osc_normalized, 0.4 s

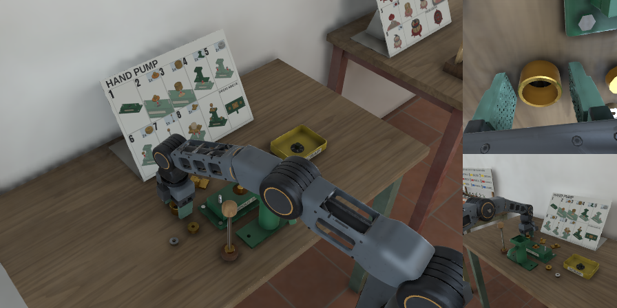R 687 -107 22, 1 0 -100, -93 36 -1, 57. Camera 161 577 1009, 34 -64 -69, -88 -47 0

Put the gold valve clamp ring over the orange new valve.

[0.000, 0.000, 0.000, 0.000, 0.000, 0.000, 0.61]
